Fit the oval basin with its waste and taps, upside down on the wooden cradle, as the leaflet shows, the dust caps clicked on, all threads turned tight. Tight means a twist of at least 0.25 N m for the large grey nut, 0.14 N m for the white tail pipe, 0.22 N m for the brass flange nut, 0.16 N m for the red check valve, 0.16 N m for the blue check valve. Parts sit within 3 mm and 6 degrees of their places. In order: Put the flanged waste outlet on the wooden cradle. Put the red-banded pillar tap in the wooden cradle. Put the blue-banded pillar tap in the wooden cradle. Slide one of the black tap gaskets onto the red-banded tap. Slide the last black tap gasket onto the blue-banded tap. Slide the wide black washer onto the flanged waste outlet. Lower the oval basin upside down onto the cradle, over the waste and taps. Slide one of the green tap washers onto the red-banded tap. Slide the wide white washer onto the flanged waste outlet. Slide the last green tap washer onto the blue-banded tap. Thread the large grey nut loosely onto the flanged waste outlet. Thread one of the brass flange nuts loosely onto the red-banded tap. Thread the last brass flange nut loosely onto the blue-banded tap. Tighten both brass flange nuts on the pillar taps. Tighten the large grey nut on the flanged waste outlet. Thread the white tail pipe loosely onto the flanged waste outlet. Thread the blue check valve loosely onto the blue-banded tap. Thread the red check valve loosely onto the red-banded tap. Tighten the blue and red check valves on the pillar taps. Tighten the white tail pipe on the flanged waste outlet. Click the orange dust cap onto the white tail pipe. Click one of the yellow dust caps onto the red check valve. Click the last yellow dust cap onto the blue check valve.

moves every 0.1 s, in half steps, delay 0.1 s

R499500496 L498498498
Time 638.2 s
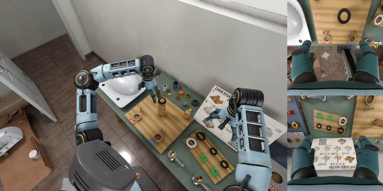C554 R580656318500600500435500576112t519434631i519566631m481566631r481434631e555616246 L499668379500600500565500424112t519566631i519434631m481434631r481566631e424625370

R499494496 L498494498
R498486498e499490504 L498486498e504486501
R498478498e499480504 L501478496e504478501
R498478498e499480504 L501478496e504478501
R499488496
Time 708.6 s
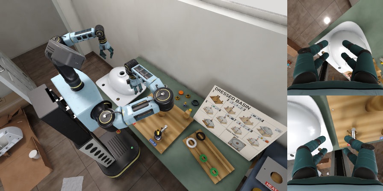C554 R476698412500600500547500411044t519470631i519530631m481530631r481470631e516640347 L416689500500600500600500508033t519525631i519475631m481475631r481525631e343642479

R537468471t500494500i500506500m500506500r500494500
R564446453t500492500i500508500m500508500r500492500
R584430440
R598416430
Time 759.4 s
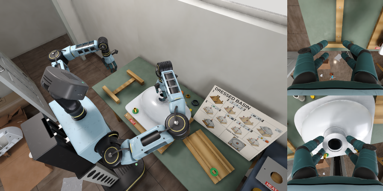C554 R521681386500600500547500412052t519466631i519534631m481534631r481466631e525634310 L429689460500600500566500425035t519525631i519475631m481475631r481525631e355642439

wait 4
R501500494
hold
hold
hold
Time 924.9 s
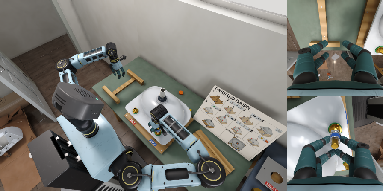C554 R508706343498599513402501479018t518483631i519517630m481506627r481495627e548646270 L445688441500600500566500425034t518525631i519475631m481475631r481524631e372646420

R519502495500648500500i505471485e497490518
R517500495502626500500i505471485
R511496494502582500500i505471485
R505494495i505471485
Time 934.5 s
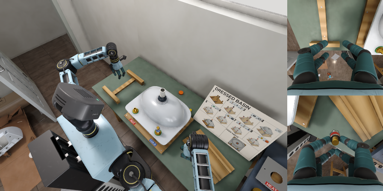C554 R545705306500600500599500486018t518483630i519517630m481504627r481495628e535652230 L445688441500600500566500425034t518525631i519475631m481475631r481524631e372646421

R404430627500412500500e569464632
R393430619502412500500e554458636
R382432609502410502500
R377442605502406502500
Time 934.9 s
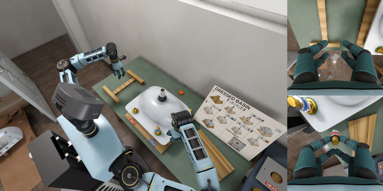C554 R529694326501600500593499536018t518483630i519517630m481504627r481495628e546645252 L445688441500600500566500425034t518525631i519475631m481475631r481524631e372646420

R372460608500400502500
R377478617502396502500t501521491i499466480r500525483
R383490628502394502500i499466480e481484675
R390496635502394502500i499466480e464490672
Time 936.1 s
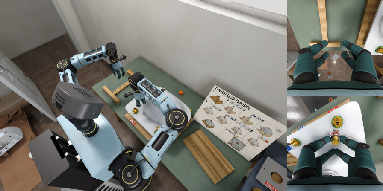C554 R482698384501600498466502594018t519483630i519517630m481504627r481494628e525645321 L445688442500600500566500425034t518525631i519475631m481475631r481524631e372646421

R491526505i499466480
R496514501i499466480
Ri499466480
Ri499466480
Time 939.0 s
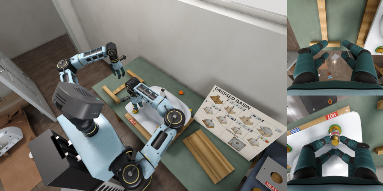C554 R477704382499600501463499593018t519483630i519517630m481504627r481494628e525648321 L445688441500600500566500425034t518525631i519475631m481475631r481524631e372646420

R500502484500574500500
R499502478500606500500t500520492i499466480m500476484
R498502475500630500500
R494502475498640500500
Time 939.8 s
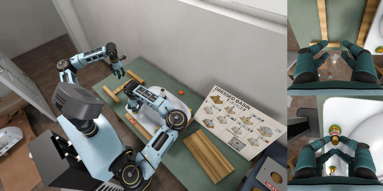C554 R475704376500600501583499556018t519483630i519517630m481504627r481494628e527646320 L445688441500600500566500425034t518525631i519475631m481475631r481524631e372647420

R477502490500646500500e489486508
R476502496500646500500
R476502500500646500500
R477502505500646500500
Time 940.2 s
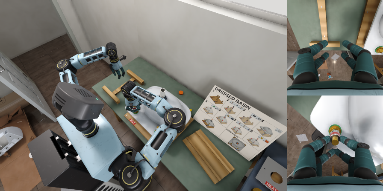C554 R471704376501600500597499476018t519483630i519517630m481504627r481495628e525644321 L445688441500600500566500425034t518525631i519475631m481475631r481524631e372646420

R480502509500646500500
R484502514500646500500
R487502516500646500500
R493502519500646500500
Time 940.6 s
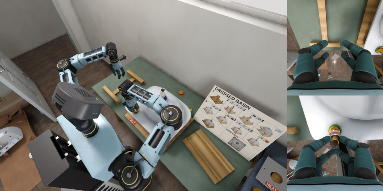C554 R468704378501600500547499412018t519483630i519517630m481504627r481495628e521642324 L445688441500600500566500425034t518525631i519475631m481475631r481524631e372646421

R497502520500646502500
R503502521500646500500
R507502519500646500500
R511502518500646500500
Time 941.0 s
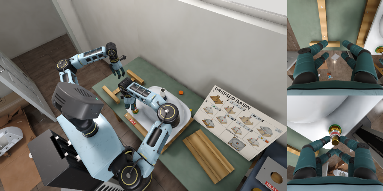C554 R468704382500600499466499406018t519483630i519517630m481504627r481495628e519641325 L445688441500600500566500425034t518525631i519475631m481475631r481524631e372646421

R516502515500646500500
R519502511500646500500
R521502505500646500500
R524502502500646500500
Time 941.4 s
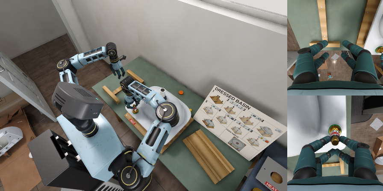C554 R471705385499600499407499462018t519483630i519517630m481504627r481495628e518639325 L445688441500600500566500425034t518525631i519475631m481475631r481524631e372646421

R525502496500646500500
R524500491500638500500
R518496491500600500500
R509494493
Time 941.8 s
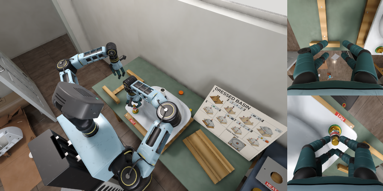C554 R474705385499600500407499537018t519483630i519517630m481504627r481495628e520636324 L445688441500600500566500425034t518525631i519475631m481475631r481524631e372646421

R503492494500522498500
hold
hold
Ri499468481r500523485
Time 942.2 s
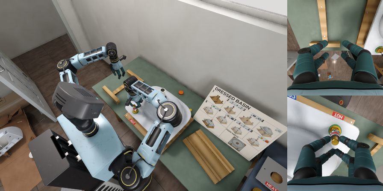C554 R475704385500600500411500546018t519483630i519517630m481504627r481494628e520635323 L445688442500600500566500425034t518525631i519475631m481475631r481524631e372647421

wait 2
Rt500510497i500482493m500488494r500512494
Rt500499500i500499500m500501500r500501500
Rt500498500i500502500m500502500r500498500
R501496496t500496500i500504500m500504500r500496500
Rt500493500i500507500m500512501r500487501
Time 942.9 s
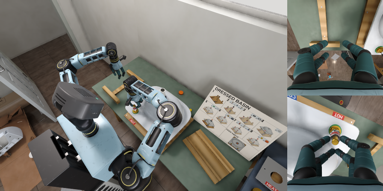C554 R475704384500600500411500546024t519480630i519520631m481507628r481492629e520635323 L445688441500600500566500425034t518525631i519475631m481475631r481524631e372646420

Rt500493500i500508500m500514502r500486502
Rt500497500i500504500m500513502r500487502
Ri500501500m500509501r500492501
Ri500498500m500506501r500495501
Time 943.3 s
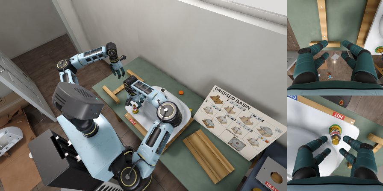C554 R475704384500600500411500546035t519475630i519526631m481521630r481478631e519635323 L445688441500600500566500425034t518525631i519475631m481475631r481524631e372646420

Rt500500501
Ri500499500
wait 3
R501486496502498500500
R501462494502494500500
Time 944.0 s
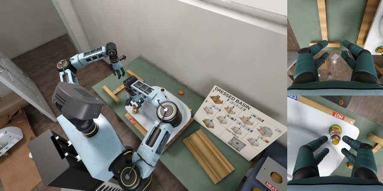C554 R475704384500600500411500546034t519475631i519525631m481525631r481476631e520635323 L445688441500600500566500425034t518525631i519475631m481475631r481524631e372646421

R506440489500476500500t500498500i500502500m500503500r500497500 L504498488500490500500
R515430478500448500500 L512500476500472500500
R525438469500418500500r500498500 L523500455500448500500t500502500i500498500m500498500r500503500
R530460460500394500500 L534502436500422500500
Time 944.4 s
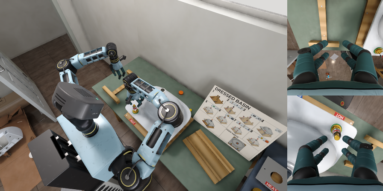C554 R476695383500600501404499529037t519473631i519526631m481527631r481473631e522631320 L446688439500600499573499432034t518525631i519475631m481475631r481525631e373646421

R535482455500380500500 L543502420500402500500m500498500r500502500e525488510
R536494453498374500500 L546504410500386500500e533482511
R536498453498372500500 L549504402500376500500e541476512
R535498455498372498500 L552506401500372500500
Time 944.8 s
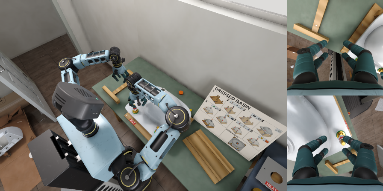C554 R482691376499600500407499462038t519473631i519527631m481527631r481473631e529633314 L453689427500600500598500481038t518527631i519473631m481473631r481527631e378644423

R536498453500372498500 L552506399500372500500
R538498453500372500500 L552506397498372500500
R538498453500370500500 L552504397498372498500
R538500453498370500500 L554504397498372498500e578470508
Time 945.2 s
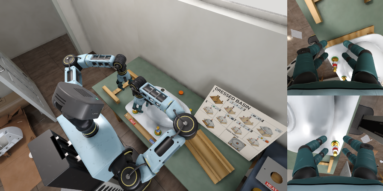C554 R488691368499600500457500410038t519473631i519527631m481527631r481473631e536636306 L461690410500600501585500552038t518527631i519473631m481473631r481527631e388640425

R536500453500370498500 L554504399498372498500e585468503
R536500453500372498500 L552506399498372500500e589464497
R536500453500372500500 L549508404498378500500e588468493
R536500453500372500500 L544510414498390500500e583472488
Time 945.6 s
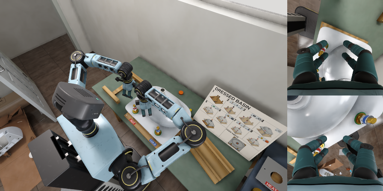C554 R494691361500600500531500405038t519473631i519527631m481527631r481473631e541639299 L470691394500600501528499596038t518527631i519473631m481473631r481527631e403634425

R536500453498372500500 L537514431498412498500e569482488
R535500455500370500500 L526520449498436498500e550488489
R535500455500370500500 L517518466498458498500e533496493
R535500455500370500500e519516444 L509514481498476500500
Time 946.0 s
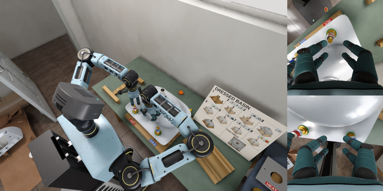C554 R500691353500600500587500451038t519473631i519527631m481527631r481473631e545643290 L476694383500600501479499598038t518527631i519473631m481473631r481527631e413631423

R535500455500372498500e514512448 L503506490
R535500455498372498500e514514446
R535502455498372500500e513514443
R535502455498372500500
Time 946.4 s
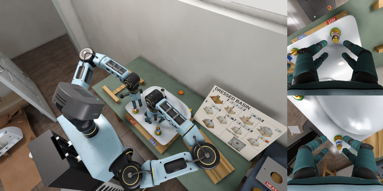C554 R506691346500600501597500523038t519473631i519527631m481527631r481473631e547645280 L477695381500600500472500596038t518527631i519473631m481473631r481527631e414631423

R533506458500380500500
R528512462500392500500
R523516469500412500500
R515516478498436500500
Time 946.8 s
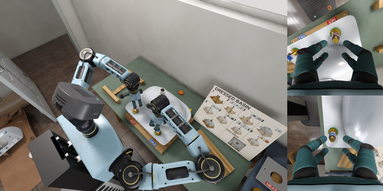C554 R512693339500600501561500579038t519473631i519527631m481527631r481473631e548648271 L477695381500600500472500596038t518527631i519473631m481473631r481527631e414631423

R510512485498458500500
R505508491498476498500
hold
hold
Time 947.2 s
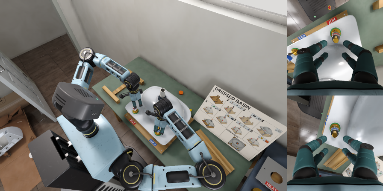C554 R514695337500600500540500592038t519473631i519527631m481527631r481473631e548649269 L477695381500600500472500596038t518527631i519473631m481473631r481527631e414631423

hold
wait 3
R496500501 L498500500
hold
hold
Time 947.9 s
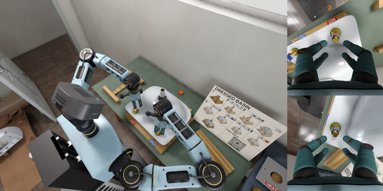C554 R514695337500600500540500592038t519473631i519527631m481527631r481473631e548649270 L477695381500600500472500596038t518527631i519473631m481473631r481527631e414631423

hold
L498500500
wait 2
R496518499500502500500 L496518499500494498500
R496538499 L496540501500492498500
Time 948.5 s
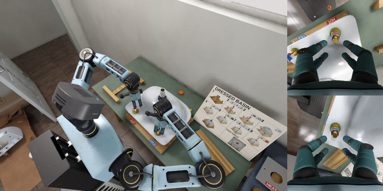C554 R514696337500600500540500592038t519473631i519527631m481527631r481473631e548650270 L477696381500600500472500596038t518527631i519473631m481473631r481527631e414632423

R496560499 L496560501500492500500
R496568499502502500500 L498568502
R498564498 L498562500
R498552498 L498550498
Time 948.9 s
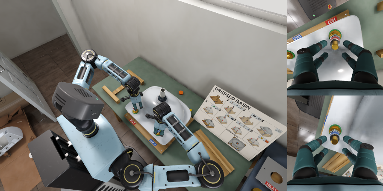C554 R513706337500600500541500591038t519473631i519527631m481527631r481473631e548654269 L477707382500600500468500595038t518527631i519473631m481473631r481527631e415636424

R498532498 L496530497
hold
R496504499500500500500 L498504500
hold
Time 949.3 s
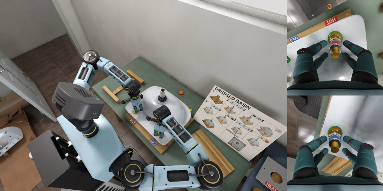C554 R513710337500600500541500591038t519473631i519527631m481527631r481473631e548656269 L477711382500600500468500595038t518527631i519473631m481473631r481527631e416638424

hold
hold
R500498498500502500500t500506500i500495500m500490500r500505500 L498498500500502500500t500494500i500505500m500505500r500495500
R500498498500504500500 L500498498500504500500
Rt500506500i500495500m500496500r500505500 Lt500494500i500505500m500505500r500495500
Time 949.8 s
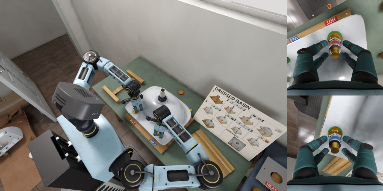C554 R513710337500600500542500591031t519477631i519524631m481521631r481476631e548656269 L477711382500600500469500595030t518523631i519476631m481476631r481524631e416638424

R498500498500506500500t500506500i500495500m500496500r500505500 L500498498500506498500t500494500i500505500m500505500r500495500
R498500498500510500500i500495500r500505500 L498498498500510498500i500505500m500505500r500495500
R497500495500522500500t500502499i500499500m500499500r500501500 L499498496500520500500t500497499i500504499m500504499r500496499
R493500491500560500500t500509496i500488496m500489496r500512496e501494494 L500500490500556500500t500489495i500516494m500514494r500485494
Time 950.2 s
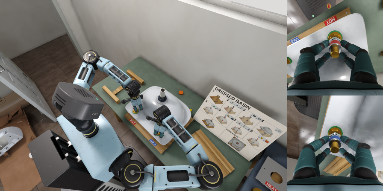C554 R513710337500600500547500588024t519480632i519520631m481518631r481481631e548656269 L477710382500600500475500597024t519520632i519479631m481481631r481519631e416638424

R488500486500602500500t500516493i500478491m500479491r500521491 L498500484500596500500t500482492i500526488m500523489r500476489
R482500485500634500500t500518492i500475488m500477489r500523489 L497500477500624500500t500484493i500524489m500520491r500480491
R477498488500648500500t500518493i500475489m500484492r500516492 L493498477500636500500t500483494i500525490m500512495e510502498
R475498492500652500500t500516494i500477490m500491496r500509496 L487498478500640500500t500485495i500523491m500508497r500493497e509502497
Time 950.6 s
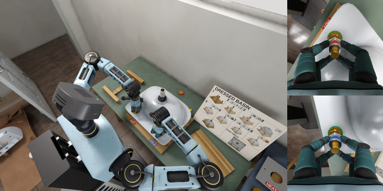C554 R511711335500600500591500541021t519482630i519519631m481505626r481494626e548656268 L477711379500600500535500594021t519518630i519481631m481494626r481505626e417639424

R474498496500652500500t500515495i500478491m500492497r500508497 L483498479500642500500t500486495i500521492m500506498r500494498e500498500
R475498502500652500500t500514495i500479491m500493497r500507497 L480500483500642500500t500487495i500519492m500505498r500495498
R476498509500654500500i500480492m500494497r500506497 L478500486500642500500t500488496i500517494m500503499r500497499
R478498513500654500500t500513496i500482493m500496498r500504498e500500526 L477500492500642500500t500489497i500515495m500501500r500498500
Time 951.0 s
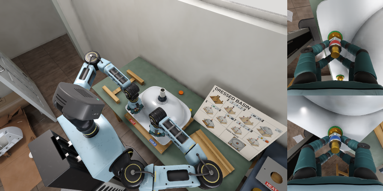C554 R507711335500600500590500455021t518482631i519519631m481505627r481494627e548657271 L474711376500600500592500538021t519519631i519481631m481494627r481506627e417639424

R481500515500654500500t500512497i500484494m500497499r500503499 L474498496500642500500t500490497i500514495m500501500r500499500
R485500518500654500500t500511497m500498499r500502499 L475500502500642500500i500513496m500499500r500501500
R491500521500652500500t500510497i500485495m500499500r500501500 L475500506500642500500t500491497i500511496m500498500r500502500e477504505
R495500521500652500500t501509497i500488496m500501500r500499500 L478500511500642500500t500492498i500509497m500497501r500503501e475500504
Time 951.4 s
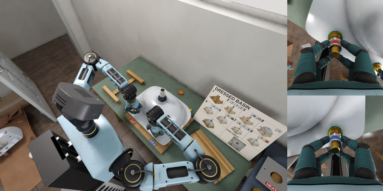C554 R505711338500600500522500402021t518482631i519519631m481506627r481493627e548658275 L471711376500600500591500458022t519519631i519481631m481492627r481508627e414641425

R501500522500652500500t501507498i500490497m500503501r500498501 L480500513500640500500t500493498m500497501
R505500521500654500500i500491497m500503501r500497501 L483500516500640500500t500492497i500511496m500499500r500501500
R511500520500654500500t500506498m500503501r500497501 L489500521500642500500r500499500
R514500516500654500500 L493500521500642500500t499491497m500502499r500498499e481508503
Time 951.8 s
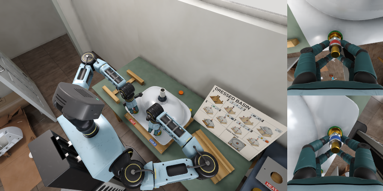C554 R506711342500600500439500421022t519481631i519520631m481509628r481490628e548659278 L468711379500600500532500405022t519519631i519481631m481490628r481509628e410641426

R518500513500654500500t500507498i499489497m500500501r500499500 L497500522502642498500t499489497i501515495m500504499r500496499e484502502
R519500507500652500500t500508497i499488496m500498499r500502499 L503500521502642498500t499488496i501517494m500506498r500494497e490498500
R522500501500652500500t500509497i499486495m500496498r500504498 L507500521500642500500t500488496i501517494
R521500497500652500500e502498484 L511500518500642500500t500489497i501515495m500502500r500498499
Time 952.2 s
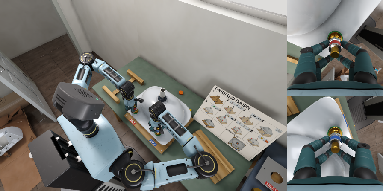C554 R509711344500600500400500497022t519481631i519520631m481508628r481491628e548660278 L468711382500600500452500412022t518518631i519481631m481493627r481506627e407642426

R519500493500646500500t500510497e500500486 L514500516500642500500t500490497i501514495m500501500r500499500
R513500494500604500500i499486495 L517500511502642500500t500491497i501513495m500499500r500501500
R507498495500558500500i499485495m500498500r500502500 L519500507502642500500t500492497i501512496m500498500r500502500
L520500503500642500500t500493498i501510497m500497501r500503501
